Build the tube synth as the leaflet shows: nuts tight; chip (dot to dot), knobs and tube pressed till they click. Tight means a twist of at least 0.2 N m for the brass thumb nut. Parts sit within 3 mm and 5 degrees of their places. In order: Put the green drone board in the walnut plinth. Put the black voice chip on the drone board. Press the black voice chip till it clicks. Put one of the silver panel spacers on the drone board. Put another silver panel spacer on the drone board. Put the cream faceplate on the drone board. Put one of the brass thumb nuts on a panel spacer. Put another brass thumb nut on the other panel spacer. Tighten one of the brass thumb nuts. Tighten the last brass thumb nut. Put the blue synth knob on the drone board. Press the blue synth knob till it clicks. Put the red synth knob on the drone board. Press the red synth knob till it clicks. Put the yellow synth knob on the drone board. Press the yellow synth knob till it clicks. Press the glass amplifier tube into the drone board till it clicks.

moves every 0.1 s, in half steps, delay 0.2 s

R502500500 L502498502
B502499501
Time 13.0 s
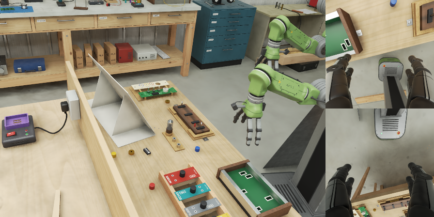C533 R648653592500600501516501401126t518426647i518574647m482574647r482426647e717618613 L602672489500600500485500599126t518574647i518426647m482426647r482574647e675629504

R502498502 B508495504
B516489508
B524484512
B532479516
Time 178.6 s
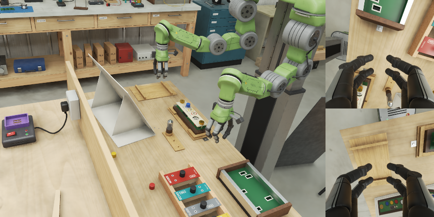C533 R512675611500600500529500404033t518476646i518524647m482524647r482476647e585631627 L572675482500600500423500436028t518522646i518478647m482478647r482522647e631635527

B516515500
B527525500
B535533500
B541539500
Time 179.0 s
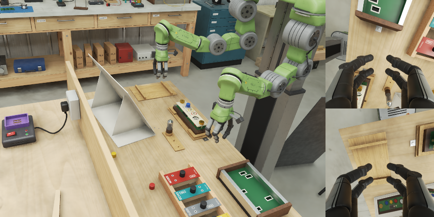C533 R511675609500600500529500404033t518476646i518524647m482524647r482476647e583631623 L571674480500600500423499436028t518522646i518478647m482478647r482522647e630635523

B545543500
B546543500
B544541500
B539536500
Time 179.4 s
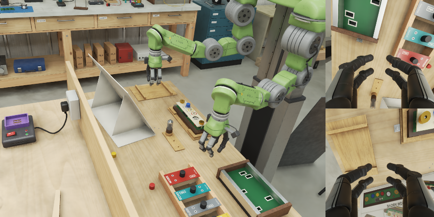C533 R502675586500600501529500404033t518476646i518524647m482524647r482476647e575631603 L562676457500600500423500436028t518522646i518478647m482478647r482522647e621635502

B532530500
B523521500
B512511500
hold
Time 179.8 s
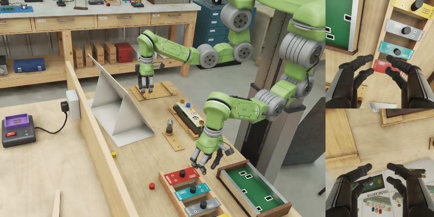C533 R493675565500600501529501404033t518476646i518524647m482524647r482476647e566631582 L553676436500600501423500436028t518522646i518478647m482478647r482522647e613635482

L504494509
hold
hold
hold
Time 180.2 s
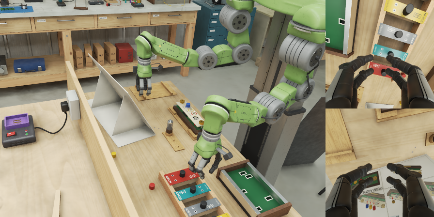C533 R492675562500600501529500404033t518476646i518524647m482524647r482476647e565631578 L552675433500600500423500436028t518522646i518478647m482478647r482522647e612634478

hold
hold
hold
hold
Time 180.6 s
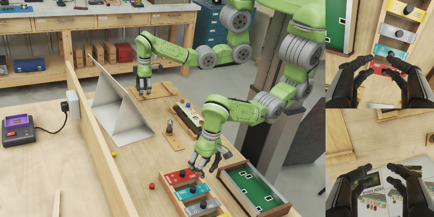C533 R492675562500600500529500404033t518476646i518524647m482524647r482476647e564631578 L552675433500600500423500436028t518522646i518478647m482478647r482522647e611635478

hold
L478508502500484500500t500502500i500499500m500498500r500502500
L447520502500466500500
L415526502500446500500m500499500
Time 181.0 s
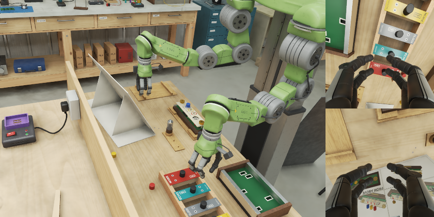C533 R492675562500600500529500404033t518476646i518524647m482524647r482476647e565631578 L552675433500600500423500436028t518522646i518478647m482478647r482522647e611635478

L393524504498432500500i500499500
L381520504498422502500
L377520507498420502500
L387532507498424502500
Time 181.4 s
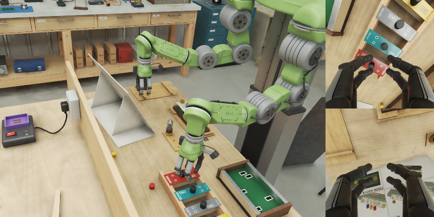C533 R492675562500600501529500404033t518476646i518524647m482524647r482476647e564631578 L536680433501600500450501413031t518524646i518477647m482477647r482524647e600632474

L401548506498434502500
L427552504499450504500
L449540501497466505500
L476522501497482505500
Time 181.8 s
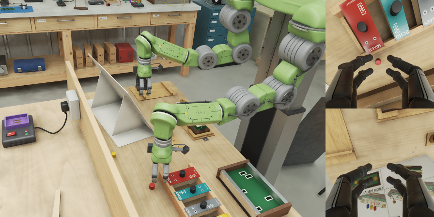C533 R492675562500600501529500404033t518476646i518524647m482524647r482476647e565631578 L513688435502600501501501400031t518524646i518476647m482477647r482524647e581626469

hold
L502500502
hold
L500502502
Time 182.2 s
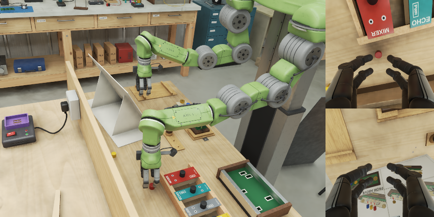C533 R491675562500600501529500404033t518476646i518524647m482524647r482476647e565631578 L506694435501600500517500401031t518524646i518476647m482477647r482524647e576625468

L494516503
L493530505
L495538505
L500536502500498500500
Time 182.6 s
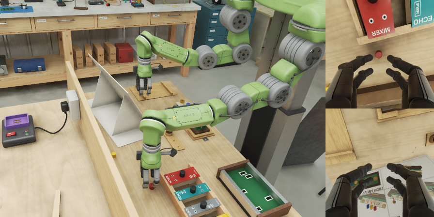C533 R492675562500600500529500404033t518476646i518524647m482524647r482476647e565631578 L505695435500600500517500401031t518524646i518476647m482477647r482524647e575625468

L502522502
L504508501
hold
hold
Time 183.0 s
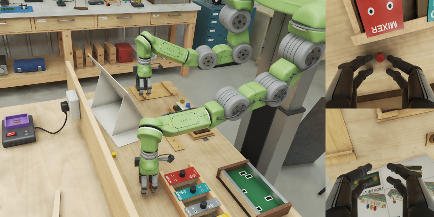C533 R492675562500600500529500404033t518476646i518524647m482524647r482476647e565631578 L504702436501600500517500402031t518524646i518476647m482477647r482524647e574627467

hold
hold
L502498500
L504498497
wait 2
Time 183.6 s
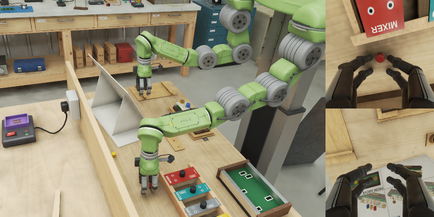C533 R492675562500600500529500404033t518476646i518524647m482524647r482476647e565631578 L504702436500600500517500402031t518524646i518476647m482477647r482524647e574627467

hold
Lt500496500i500505500m500505500r500494500
hold
Lt500496500i500505500m500505500r500494500
Lt500496500i500505500m500505500r500494499
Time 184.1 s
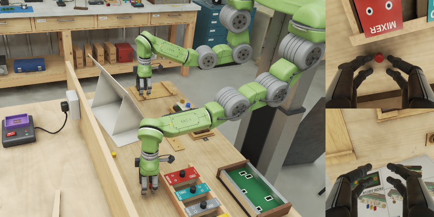C533 R492675562500600500529500404033t518476646i518524647m482524647r482476647e565631578 L505702435500600500518500402031t518524646i518476647m482477647r482524647e574627467

Lt500496500i500505500m500505500r500494500
Lt500496500i500505500m500505500r500494500
Lt500501500i500501500m500505500r500495500
L502498502t500501500m500505500r500494500
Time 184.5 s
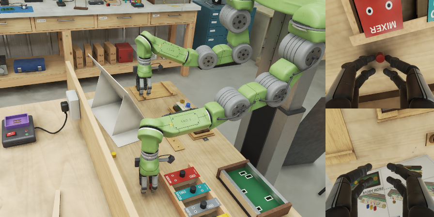C533 R492675562500600500529500404033t518476646i518524647m482524647r482476647e565631578 L504702435500600500517500402019t518518646i518483647m482484647r482516647e574627467

Lm500505500r500494500
Lm500506500r500494500
Lm500506500r500495500
Lt500499500i500502500m500503500r500499500
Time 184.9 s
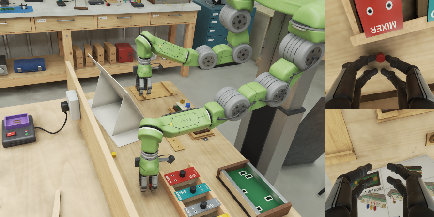C533 R492675562500600500529500404033t518476646i518524647m482524647r482476647e565631578 L504702435500600500517500402020t518519647i518483647m482489647r482509647e574627467

Lt500495499i500508498m500505497r500494497
Lt500491497i500513495m500510494r500488494
Lt500489496i500516493m500514492r500485492
hold
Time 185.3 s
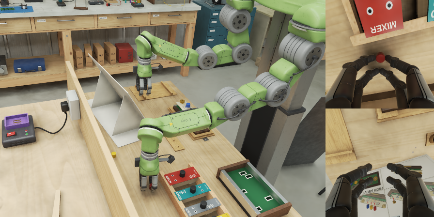C533 R492675562500600500529500404033t518476646i518524647m482524647r482476647e565631578 L504702435500600500517500402018t518518647i518484647m482493647r482506647e574627467

L502484502t500489496i500515494r500485493
L505462505m500514494
L512434518500496500500
L522412539500490500500
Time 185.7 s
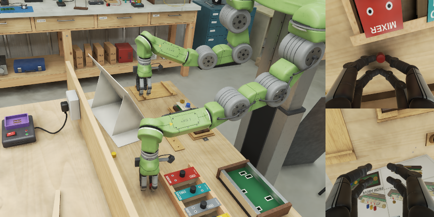C533 R492675562500600500529500404033t518476646i518524647m482524647r482476647e565631578 L504701435500600500517500402015t518517647i518486646m482494646r482505646e574627467

L529406558500484500500
L536418573502480500500
L543444588502474498500
L550472603502470498500
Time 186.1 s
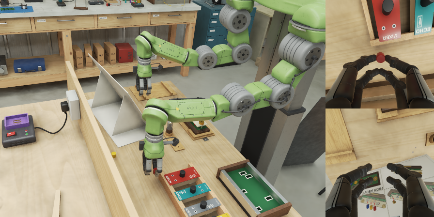C533 R492675562500600501529500404033t518476646i518524647m482524647r482476647e565631578 L508685442499600499524499403015t518517647i518486646m482494646r482504646e580624473

L554492612502468498500e557510552
L557498618504468497500e558518550
L557500618504466497500e555524545
L559502619504466497500
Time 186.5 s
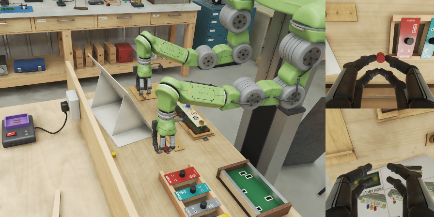C533 R492675562500600500529500404033t518476646i518524647m482524647r482476647e565631578 L517678462498600499543499410015t518517647i518486646m482494646r482504646e592624483

L557502618502466498500
L557500618502466498500
L557502618504466497500
L559502619504466497500
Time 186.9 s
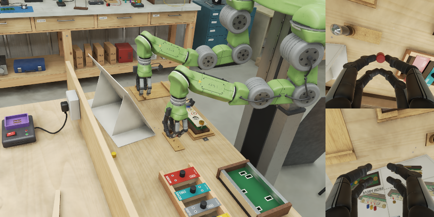C533 R492675562500600500529500404033t518476646i518524647m482524647r482476647e564631578 L529677487499600499563500423015t518517647i518486646m482494646r482504646e606627492

L559502617502466498500
L557500618502466498500
L556504616502466500500
L556510614504468499500
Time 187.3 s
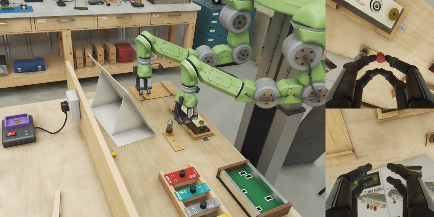C533 R492675562500600500529500404033t518476646i518524647m482524647r482476647e564631578 L540678511499600499580500440015t518517647i518486646m482494646r482504646e615630497

L549516597504472497500
L538518574502478498500
L525514546502486500500
L512506520
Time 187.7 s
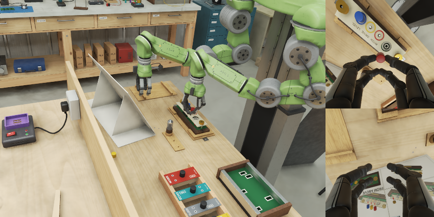C533 R492675562500600500529500404033t518476646i518524647m482524647r482476647e564631578 L550679531499600499590500457015t518517647i518486646m482494646r482504646e619631501

L505502505
hold
hold
Re500498500 L506510509e497516505
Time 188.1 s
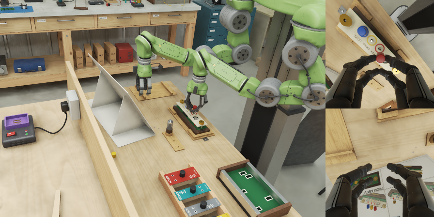C533 R492675562500600500529500404033t518476646i518524647m482524647r482476647e564631578 L554681539500600500594500465015t518517647i518486646m482494646r482504646e620631501

L508520519
L507524515
L503522506
L502522500
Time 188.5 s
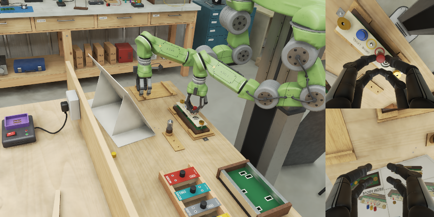C533 R492675562500600500529500404033t518476646i518524647m482524647r482476647e564631578 L554683541500600500594500465015t518517647i518486646m482494646r482504646e619634502

L502518500
L502510500
hold
hold
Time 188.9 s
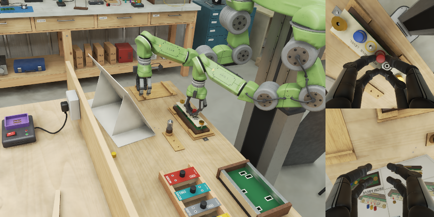C533 R492675562500600500529500404033t518476646i518524647m482524647r482476647e564631578 L554688542500600500594500465015t518517647i518486646m482494646r482504646e619636502

hold
Lt500494498i500507498m500507497r500493497
Lt500501500i500501500m500501500r500499500
Li500499500m500499500r500501500
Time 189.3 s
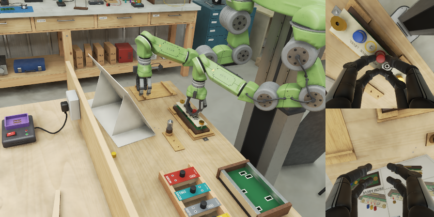C533 R492675562500600500529500404033t518476646i518524647m482524647r482476647e564631578 L554688542500600500594500465015t518517647i518486646m482493646r482504646e620636502

Lt500502500i500499500m500498500r500502500
Lt500502499i500498499m500498499r500502499
Lt500503500i500497500m500497500r500502500
Lt500506500i500493500m500489500r500510500
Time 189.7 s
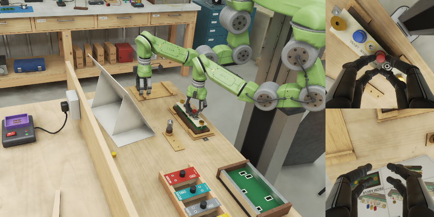C533 R492675562500600500529500404033t518476646i518524647m482524647r482476647e564631578 L554688542500600500594500465019t518519647i518484647m482491647r482507647e620636502

Lt500504500i500495500m500488500r500514500
Lt500501500i500497500m500490500
Lt500497500
L504488499
